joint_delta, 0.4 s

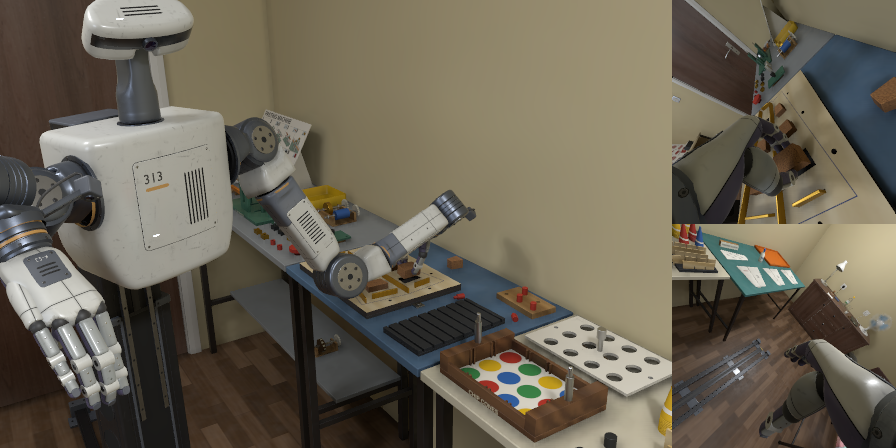R joints 35 80 -6 126 -103 89 -143, 445 -368 369, 0 0 -100, 100 0 0, 96, tips 15 -12 123, 21 106 124, 4 106 125, -13 107 122, -28 104 102. L joints 22 17 69 85 -63 -111 72, 162 654 54, -15 -13 -98, 96 -25 -11, 29, tips 14 -24 124, 23 -68 125, 6 -68 125, -10 -43 56, -21 -41 51. Torso joints 727. Base. Camera 1075 -665 751, -62 71 -34, 76 65 -5

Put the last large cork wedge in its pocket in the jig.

R498501501500500499500500 L524490533488474534500485t501484496i499507498m500510497r500500500l500500500 B500500500
